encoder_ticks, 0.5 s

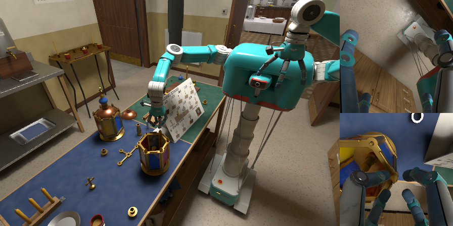R joints 87 60 -95 66 -75 77 60, 563 -396 1039, 0 -3 -100, -78 62 -1, 30, tips 0 -22 123, 21 0 123, 0 21 123, -21 0 123. L joints 114 35 -58 74 -67 116 -17, 414 68 1359, 0 0 -100, 0 -100 0, 126, tips 0 73 123, 73 0 123, 0 -73 123, -73 0 123. Torso joints 541. Base. Camera 1136 31 1645, -68 -42 -60, -52 85 -1
3034,2730,970,2803,1196,2919,2726,30,0,-22,123,21,0,123,0,21,123,-21,0,123,3346,2447,1385,2890,1286,3365,1854,126,0,73,123,73,0,123,0,-73,123,-73,0,123,541,0,0,2048

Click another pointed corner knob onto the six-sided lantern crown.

3017,2868,963,2835,1157,2912,2640,31,0,-22,123,22,0,123,0,22,123,-22,0,123,3346,2447,1385,2890,1286,3365,1855,126,0,73,123,73,0,123,0,-73,123,-73,0,123,541,0,0,2048
